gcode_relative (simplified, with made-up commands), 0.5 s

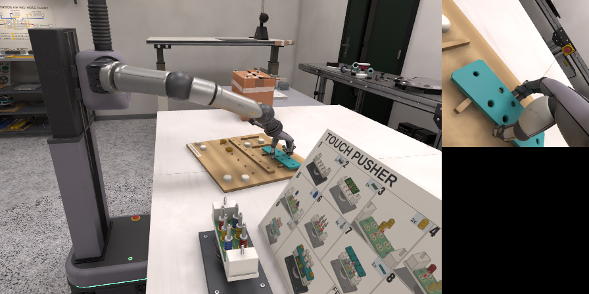R 683 -266 772, 0 0 -100, 98 22 0, 54, tips 12 5 104, 20 71 105, 5 71 105, -8 34 56. Base. Camera 271 -1181 1220, 18 90 -39, 98 -19 2

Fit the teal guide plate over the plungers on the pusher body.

G91 G1 X0.2 Y-0.6 Z45.7 A0.0 B0.0 C0.0 S36.4
M100 (thumb) 0.9 12.4 -2.0
M100 (index) -0.9 -7.8 -0.9
M100 (middle) 0.1 -7.8 -1.9
M100 (ring) 0.0 -0.2 -4.4
